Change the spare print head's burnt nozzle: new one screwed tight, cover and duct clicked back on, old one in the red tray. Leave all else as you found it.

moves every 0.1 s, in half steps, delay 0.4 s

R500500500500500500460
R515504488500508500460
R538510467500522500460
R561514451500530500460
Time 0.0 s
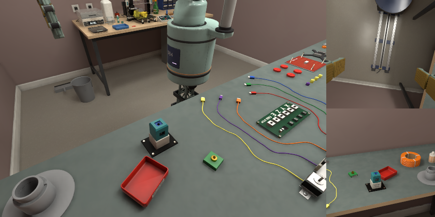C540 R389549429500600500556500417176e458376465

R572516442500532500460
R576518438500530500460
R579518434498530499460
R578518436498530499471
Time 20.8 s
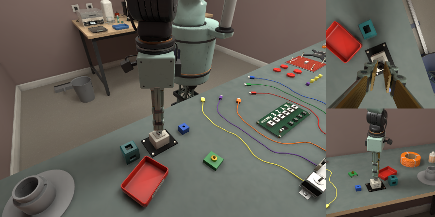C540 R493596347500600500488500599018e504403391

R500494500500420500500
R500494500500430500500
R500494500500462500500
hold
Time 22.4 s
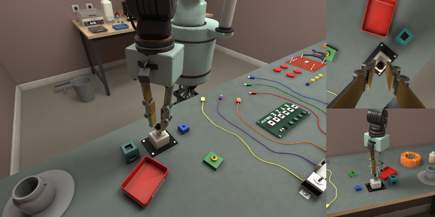C540 R493595347500600500410500543029e504402392

R500500500500578500500
R500500500500578500500
R500500500500580500500
R500500500500580500500
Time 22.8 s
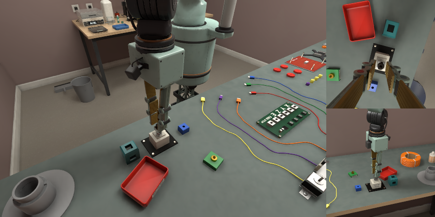C540 R493595347500600500442500582029e504402392

R500500500500578500500
R500500500500578500500
R500500500500578500500
R500500500500578500500
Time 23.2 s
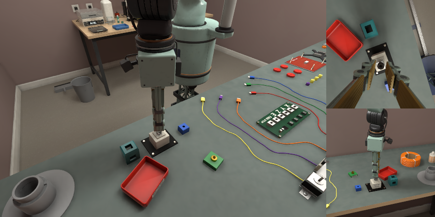C540 R493595347500600500500500600029e504402392

R500500500500580500500
R500500500500580500500
R500500500500578500500
R500500500500578500500
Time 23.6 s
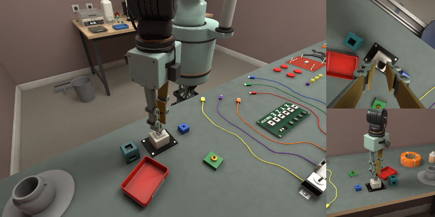C540 R493595347500600500556500583029e504402391

R500500500500578500500
R500500500500578500500
R500500500498580499500
R500500500498580499500
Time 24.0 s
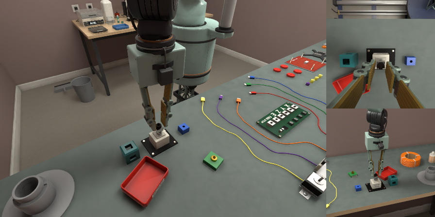C540 R493595347500600500593500536029e505402391

R499500502500578500500
R500500500500578500500
R500500500500580500500
R500500500500580500500
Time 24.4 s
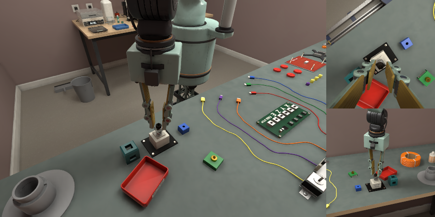C540 R493595347500600500597500476029e504402391

R500500500500578500500
R500500500500578500500
R500500500500578500500
R500500500500580500500
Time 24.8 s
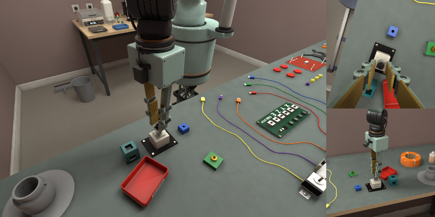C540 R493595347500600500571500430029e504402392

R500500500500580500500
R500500500500578500500
R500500500500576500500
R500502500500562500500
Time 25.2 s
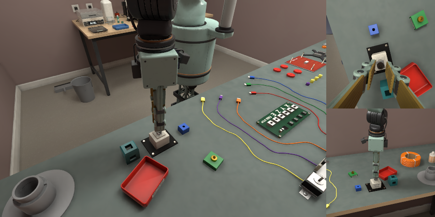C540 R493595347500600500511500401029e504402391

R500504500498542499500
R500504500498522499500
hold
hold
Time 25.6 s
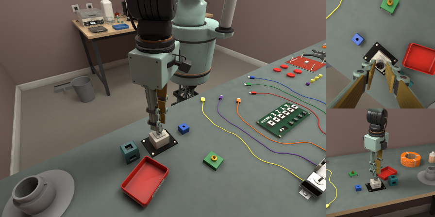C540 R493595347500600500460500408029e504402391

R500500500500498500480
hold
hold
hold
hold
